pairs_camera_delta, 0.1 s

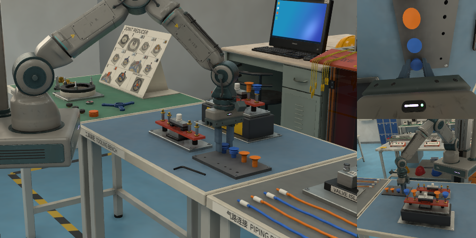R 138 84 1805, 1 97 25, -84 15 -53, 30. Base. Camera 591, 0 -96 -27

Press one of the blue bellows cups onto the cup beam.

position x=+0 y=+0 z=+0 grip=-10 | base forward=+0 left=+0 turn_left=+0.0
